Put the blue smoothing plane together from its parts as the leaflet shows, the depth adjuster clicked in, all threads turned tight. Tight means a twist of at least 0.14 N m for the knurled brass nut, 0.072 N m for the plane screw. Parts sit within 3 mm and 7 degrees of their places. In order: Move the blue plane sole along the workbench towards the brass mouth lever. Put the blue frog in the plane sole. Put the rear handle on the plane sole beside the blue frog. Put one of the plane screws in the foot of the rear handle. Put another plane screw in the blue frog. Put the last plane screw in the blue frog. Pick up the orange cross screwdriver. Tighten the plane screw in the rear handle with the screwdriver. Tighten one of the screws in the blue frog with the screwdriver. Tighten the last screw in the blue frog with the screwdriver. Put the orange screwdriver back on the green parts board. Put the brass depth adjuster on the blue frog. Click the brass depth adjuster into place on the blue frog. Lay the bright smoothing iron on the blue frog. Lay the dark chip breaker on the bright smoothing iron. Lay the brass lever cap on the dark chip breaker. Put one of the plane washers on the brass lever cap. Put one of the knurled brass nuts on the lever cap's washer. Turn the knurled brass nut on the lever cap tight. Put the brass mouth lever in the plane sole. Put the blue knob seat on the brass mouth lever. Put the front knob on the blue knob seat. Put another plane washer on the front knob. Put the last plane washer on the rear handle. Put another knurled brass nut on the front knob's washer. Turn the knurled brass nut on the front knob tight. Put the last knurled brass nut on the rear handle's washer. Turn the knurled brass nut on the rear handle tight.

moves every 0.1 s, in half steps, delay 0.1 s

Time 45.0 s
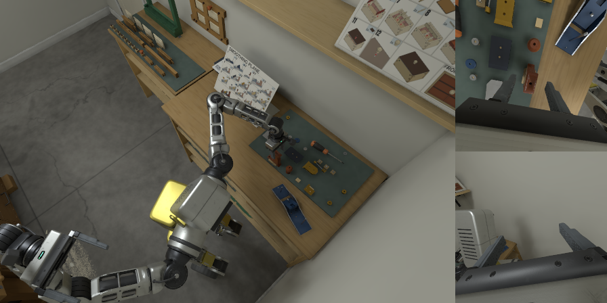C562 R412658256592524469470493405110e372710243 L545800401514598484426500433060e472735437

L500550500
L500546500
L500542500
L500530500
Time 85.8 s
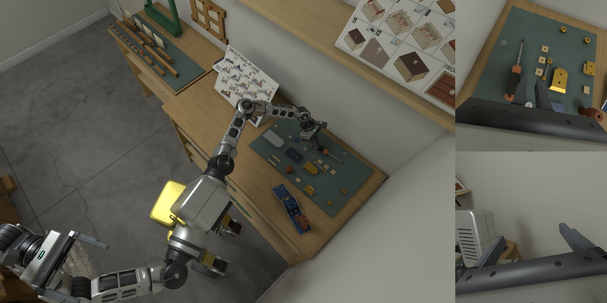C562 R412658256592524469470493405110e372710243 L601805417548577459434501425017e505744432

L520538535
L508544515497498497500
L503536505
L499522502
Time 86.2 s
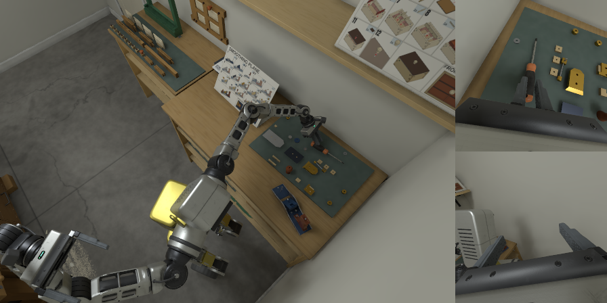C562 R412658256592524469470493405110e372710243 L604813422551574456435500424017e509749430

L500510500
hold
hold
hold
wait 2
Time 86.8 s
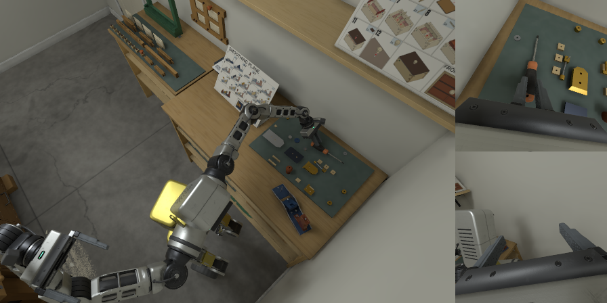C562 R412658256592524469470493405110e372710243 L604814422551574457435500424017e510749430

hold
L500500500500500500533
hold
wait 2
L500504500
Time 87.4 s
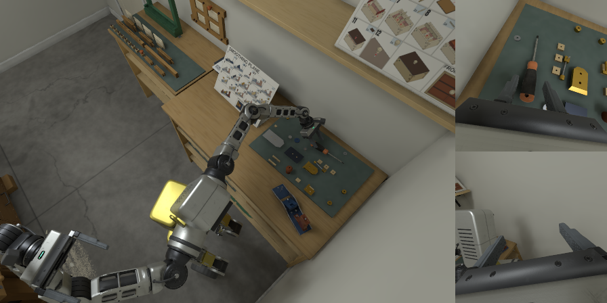C562 R412658256592524469470493405110e372710243 L604814422551574457435500424050e510749430

L500514500
L500528500
L500540500500502500500
L500540500
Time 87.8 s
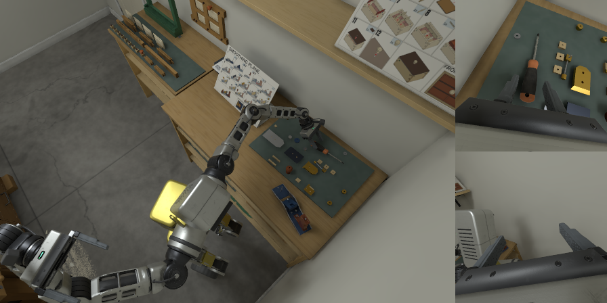C562 R412658256592524469470493405110e372710243 L604818422551574457435500424050e511752429

L500532500
L502518501
hold
hold
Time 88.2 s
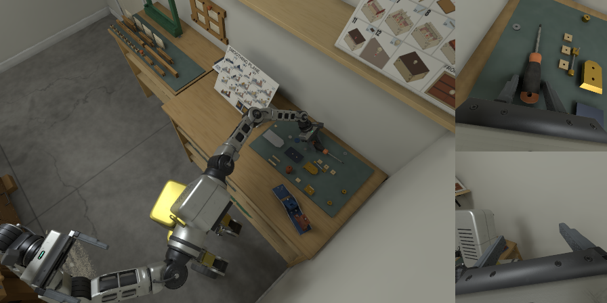C562 R412658256592524469470493405110e372710243 L604824422550574456434500424050e513754427

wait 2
L500500500500500500460
L500500500500500500460
L500500500500500500462
hold
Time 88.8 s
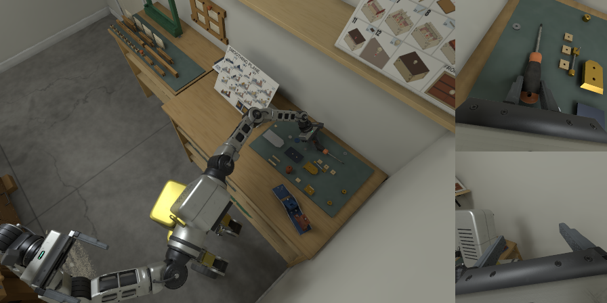C562 R412658256592524469470493405110e372710243 L604824422550575456435500424033e513754427

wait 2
L500484500
L500462500
L500426500
L498398499
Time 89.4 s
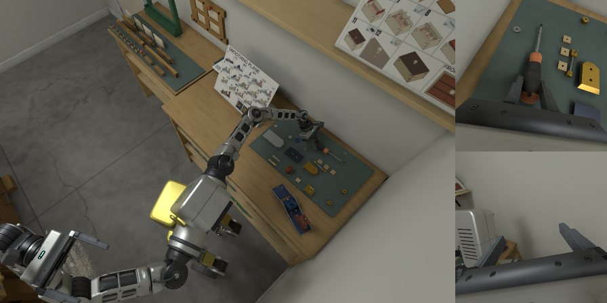C562 R412658256592524469470493405110e372710243 L604818422550575457435500424033e511750429

L498380499499500502500
L498378496496498502500
L496398480486490509500
L490426462476480516500
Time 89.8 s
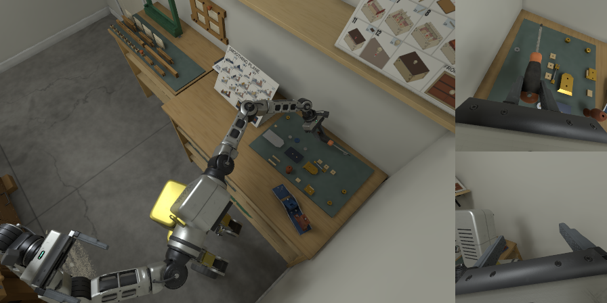C562 R412658256592524469470493405110e372710243 L604793422550574456436498423033e506744432

L486458443464470527500
L482480426453462536500
L480494416451458542500e490500505
L478498415451458545500
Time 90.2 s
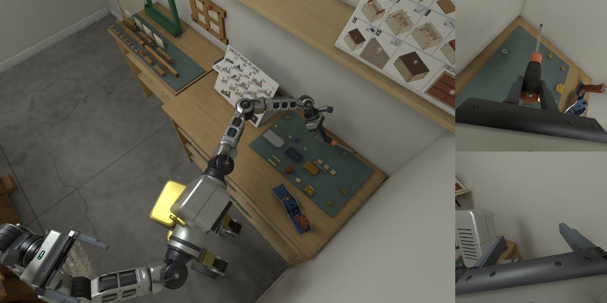C562 R412658256592524469470493405110e372710243 L600785408546571446461462416033e503743433

L478498415451458547500
L477498417451458550500
L479496418453460552500
L479496418453462554500
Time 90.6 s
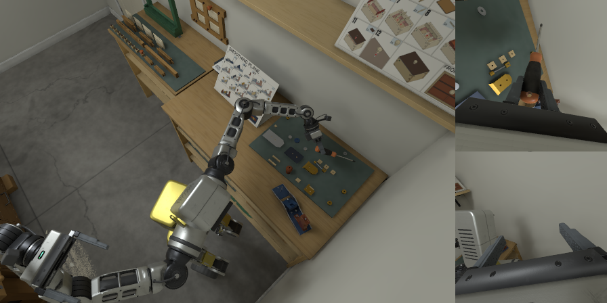C562 R412658256592524469470493405110e372710244 L596785390540565435506427432033e502742433

L477498417456464557500
L477498417457466558500
L479496418459466560500
L477496417460468561500
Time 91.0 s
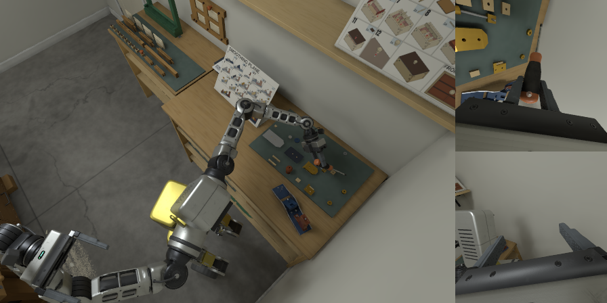C562 R412658256592524469470493405110e372710244 L591784371532557424554423466033e504744432

L477496417461470564500
L479496418464472566500
L477496419465474568500
L477496419468476567500
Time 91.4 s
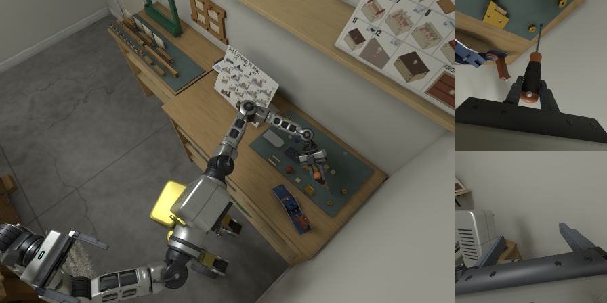C562 R412658256592524469470493405110e372710244 L586783353525548416589454500033e509747430

L481496430473480559500e525514490
L485498444479484548500e522508490
L490508465487490531500e515506492
L494520482493496515500
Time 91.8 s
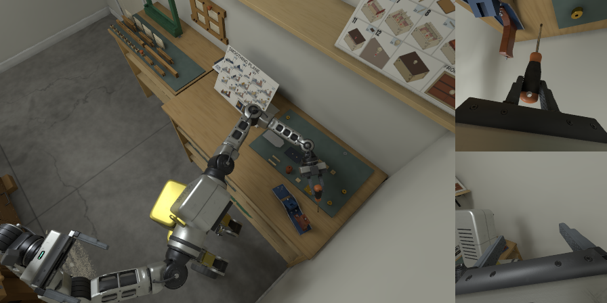C562 R412658256592524469470493405110e372710243 L582783339518540410598495518033e513750428

L498522496498498506500
L498520499
L500516500
L500512500
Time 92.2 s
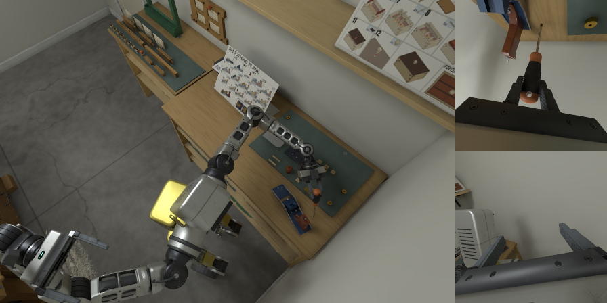C562 R412658256592524469470493405110e372710243 L582788338518539410598500519033e514751427

hold
hold
hold
L499502502513500503500
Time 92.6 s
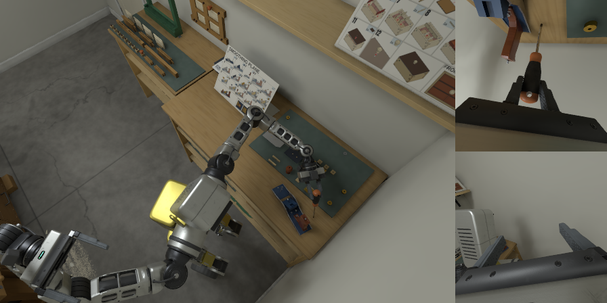C562 R412658256592524469470493405110e372710243 L582789338518539410598500519032e514751427

L499502502526500507500
L499508502537500509500
L499512504546502508500
L498514506552500511500
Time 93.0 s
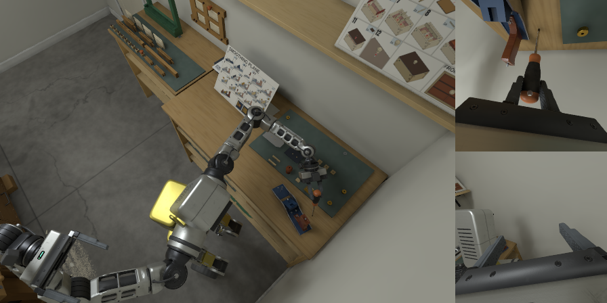C562 R412658256592524469470493405110e372710243 L582788338516557419598500519033e515751426

L498514506553500512500
L498512506553500512500
L502512507550500509500
L502512507544498507500
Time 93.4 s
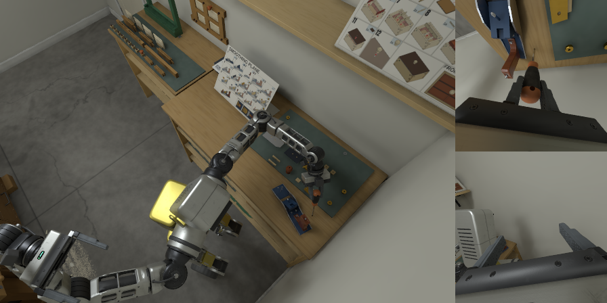C562 R412658256592524469470493405110e372710243 L581789339509585448598501518032e526751418

L502510507537498506500
L502510507524498503500
hold
L500510506507500501500
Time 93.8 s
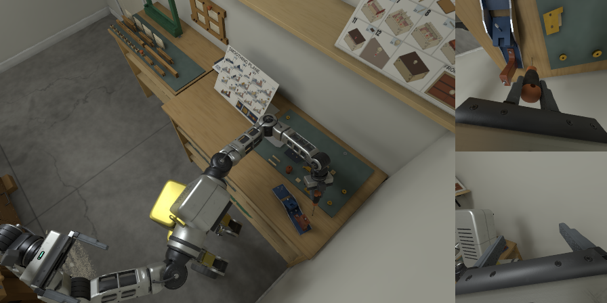C562 R412658256592524469470493405110e372710243 L581789339508592461598500520031e530751414

hold
hold
L500496503
L499482502506502500500
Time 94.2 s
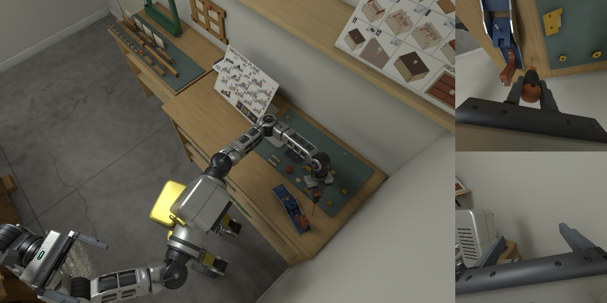C562 R412658256592524469470493405110e372710243 L581789340507592462598500520031e531751414

L491468492510510498500e512482489
L478460483515520495500
L458458472525538493500
L443460461534552495500
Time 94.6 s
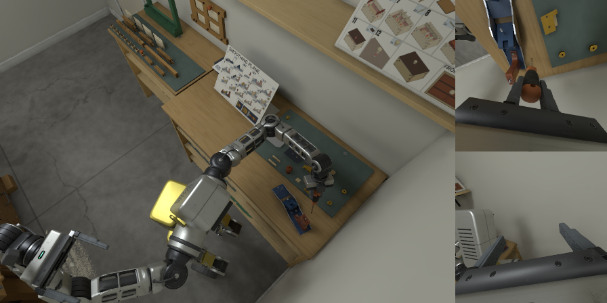C562 R412658256592524469470493405110e372710243 L576782336506596473600495503031e535747409

L440462456538558496500
L442466457535556499500e542464428
L457488470527542502500e526466449
L473512482516526503500e515486468
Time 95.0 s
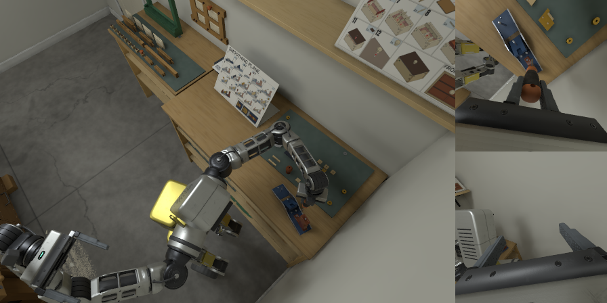C562 R412658255592524469470493405110e372710243 L565775328501600497593498464031e543740396

L488526492507512501500e506504487
L497528497e501510498
L500518500e498504506
L500506500499500502500e498500506
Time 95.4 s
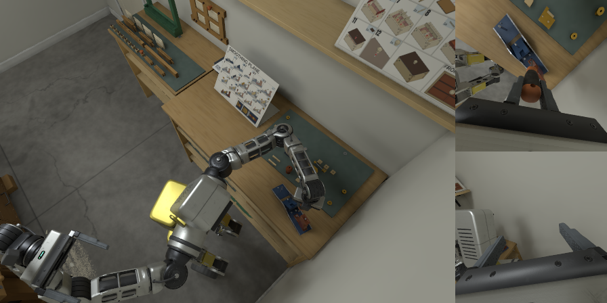C562 R412658256592524469470493405110e372710243 L563781327500600500591500459031e544741394

Le500500500
hold
hold
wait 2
L500504500490500505500
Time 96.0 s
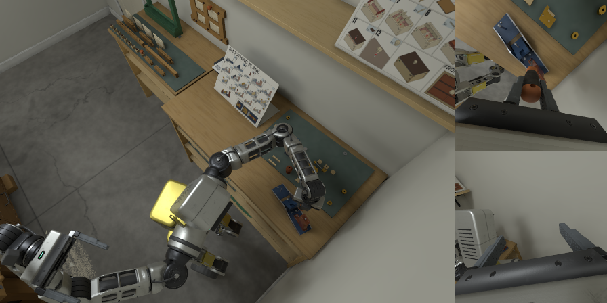C562 R412658256592524469470493405110e372710243 L563780327500600500591500459031e544741394

L500508500482500508500
L502510501486500507500
L500506500
L500506500
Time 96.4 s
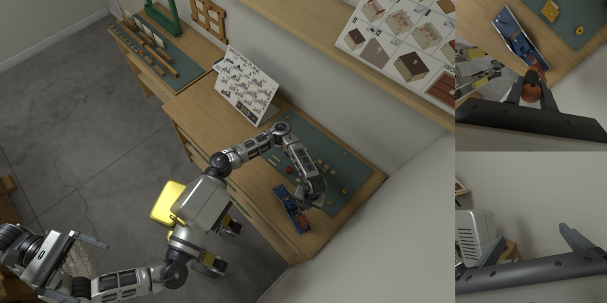C562 R412658256592524469470493405110e372710243 L563782327495599491591501459031e542743398

L500506500
L500506500
L500504500
L500504500500500500500
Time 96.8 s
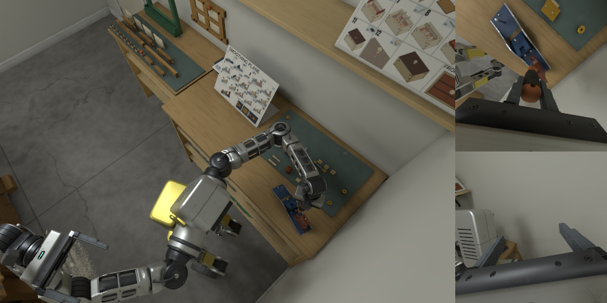C562 R412658256592524469470493405110e372710243 L563783327495599491591500459031e542744398

hold
hold
L500504500500548500500
L501506498502596501500
L501508498502612501500
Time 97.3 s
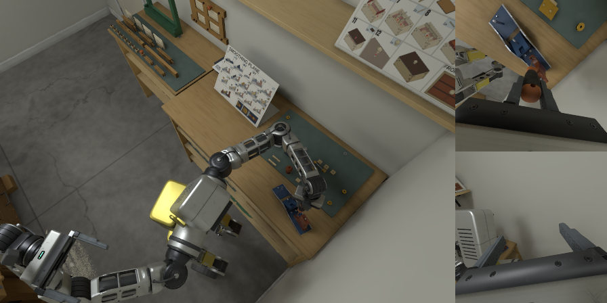C562 R412658256592524469470493405110e372710243 L563783327493599492579500438031e543744396

L500508500500614500500
L500508500500616500500
L500506500500616500500
L500506500500614500500e504484490
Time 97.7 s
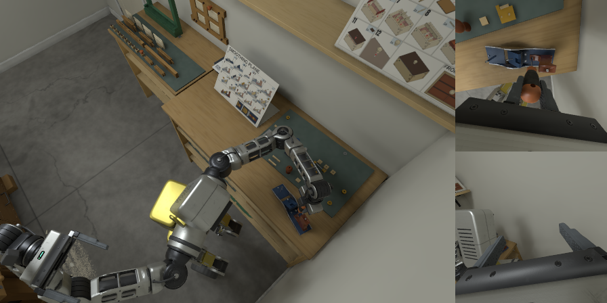C562 R412658256592524469470493405110e372710243 L563784326490599500505501400031e545745392

L500506500500614500500
L502506501500616500500e502478491
L502506501500616500500e500478497
L502506501500614500500
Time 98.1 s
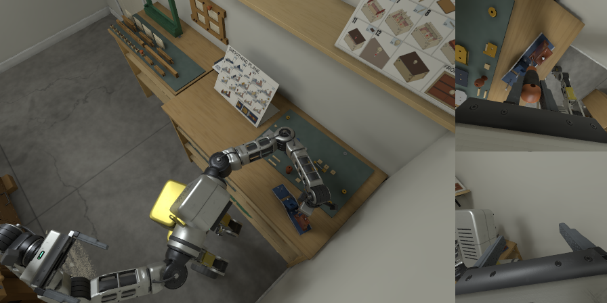C562 R412658256592524469470493405110e372710243 L563784326493599508428500431031e546740390

L500506500500614500500
L500506500500616500500
L502506501500616500500
L502506501500614500500e495498512
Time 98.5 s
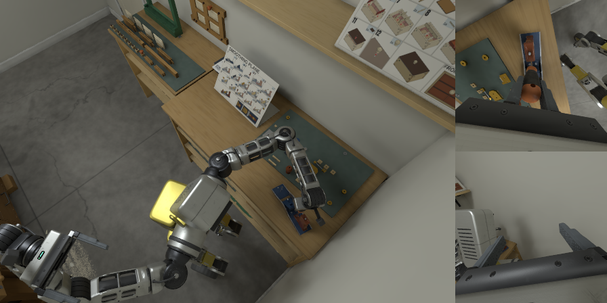C562 R412658256592524469470493405110e372710243 L563784326501599510400500509031e546741390

L503506500500614500500
L503506500500616500500
L502506501500616500500
L500506500500614500500
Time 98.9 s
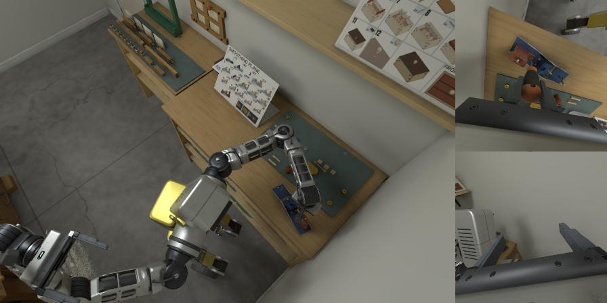C562 R412658256592524469470493405110e372710243 L563784327508599506442500581031e544741394

L501506498500614500500
L501506498500616500500
L502506501499608502500e489500522
L502506501499568502500
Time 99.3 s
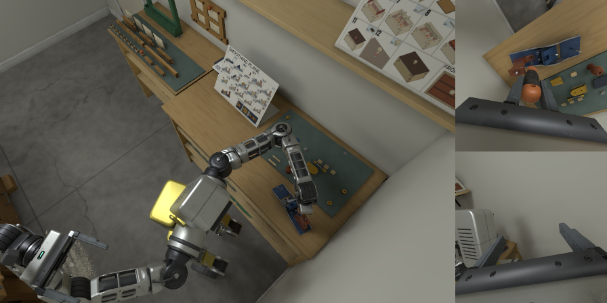C562 R412658256592524469470493405110e372710243 L563784327510599498523500597031e542742398

L500506500500524500500
hold
hold
L500498500
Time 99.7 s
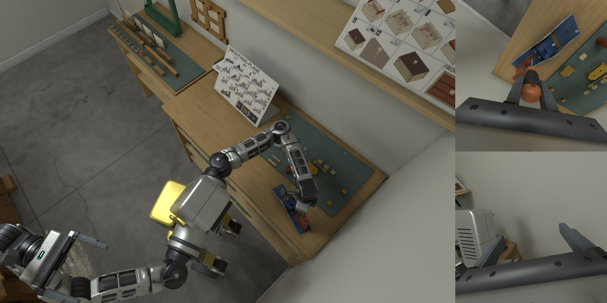C562 R412658256592524469470493405110e372710243 L563784327509599496541500591031e542741398

L500492500500492500500
L501492498500454500500
L501494498500410500500
L500498500500390500500
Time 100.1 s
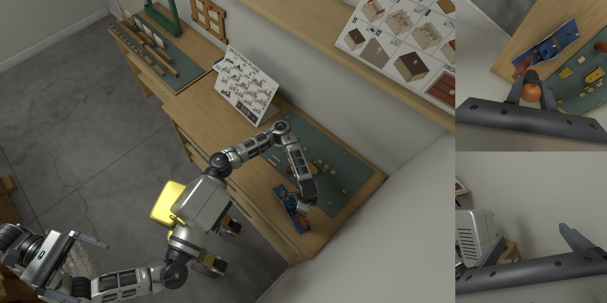C562 R412658256592524469470493405110e372710243 L564783327510599498518500598031e543741396

L500500500500388500500
L500500500500386500500
L498498499501386498500
L498498499501386498500e506488484
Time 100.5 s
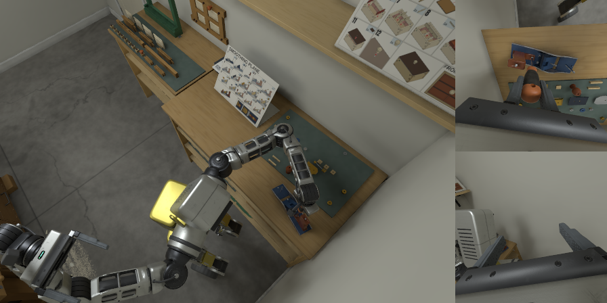C562 R412658256592524469470493405110e372710243 L564783327508600506438500579031e545740392

L500500500498386499500
L500500500498386499500
L500500500500386500500
L500500500500388500500
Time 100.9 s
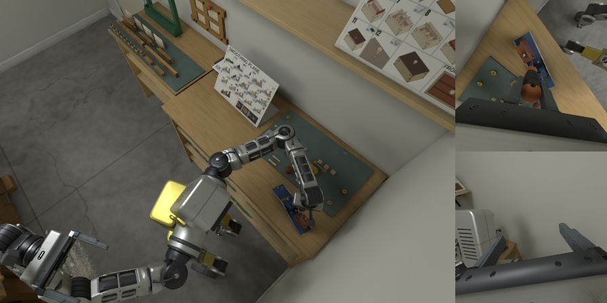C562 R412658256592524469470493405110e372710243 L563782326501600510400500505031e546739390

L500500500500388500500
L500500500501386498500
L500500500501386498500e496492507
L500500500500386500500
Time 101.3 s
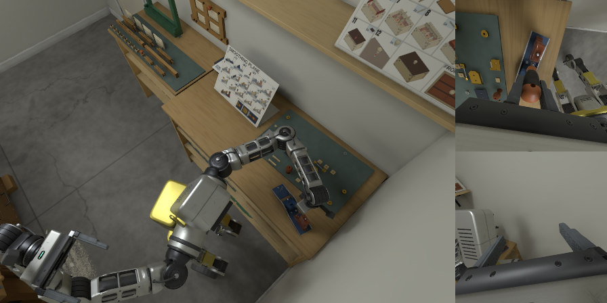C562 R412658256592524469470493405110e372710243 L563783326493599508431501428031e545739390

L500498500498386499500
L500500500500386500500
L500500500500386500500
L500500500500386500500
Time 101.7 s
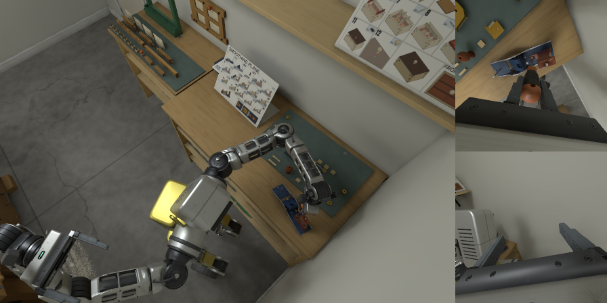C562 R412658256592524469470493405110e372710243 L563783326490599499509500400031e544739394

L500500500500386500500
L500500500500386500500e490490518
L502500501500394500500
L500500500500434500500
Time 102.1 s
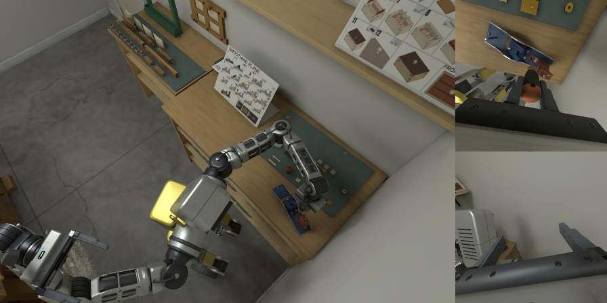C562 R412658256592524469470493405110e372710243 L564783326494599492581500441031e541738398

L500504500
L500508500502496501500
L500508500500508500500
L500506500500548500500
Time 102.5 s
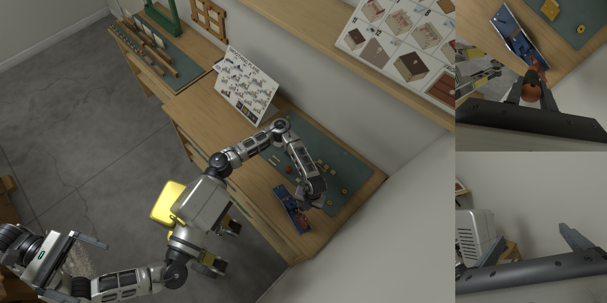C562 R412658256592524469470493405110e372710243 L564783326495599491591501458031e541738399

L500506500500590500500
L500506500500610500500
L500506500500614500500
L500506500500616500500
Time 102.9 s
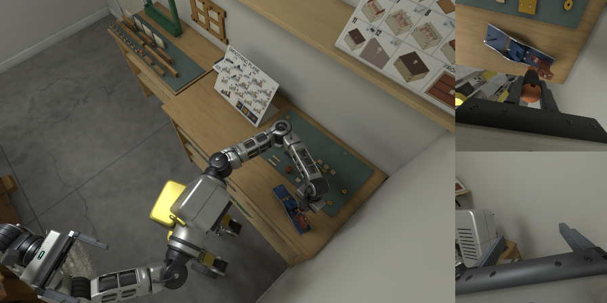C562 R412658256592524469470493405110e372710243 L563784326490599496547501412031e543739395

L502506501500616500500e509500481
L502506501500616500500
L502506501498616499500
L500506500498616499500
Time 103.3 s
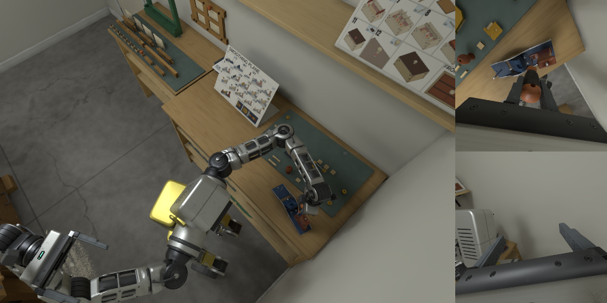C562 R412658256592524469470493405110e372710243 L563784326490599504463500407031e545740391

L500506500500616500500
L503506500500616500500e501496496
L502506501500616500500
L502506501498616499500
